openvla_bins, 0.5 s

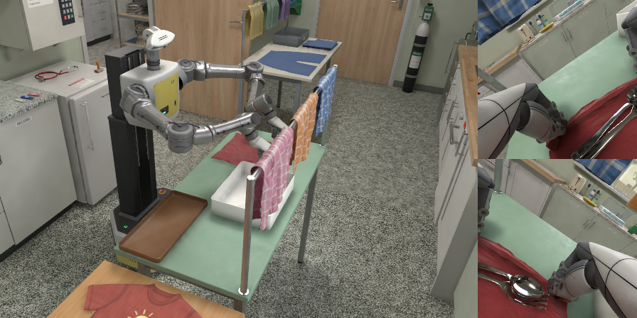R 121 22 1931, -2 83 56, 92 24 -32, 0, tips 17 42 136, 25 56 136, 6 55 135, -11 51 132. L 202 -69 2090, -6 88 47, -92 -23 32, 0, tips 18 -45 135, 27 -54 136, 6 -55 135, -11 -52 132. Base. Camera 1847, 4 -86 -51

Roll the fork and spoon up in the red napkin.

126 111 118 128 128 128 0 128 128 128 128 127 128 128 128 128 128 128 128 125 110 120 128 128 128 0 128 128 128 128 128 128 128 128 128 128 128 128 128 128 128
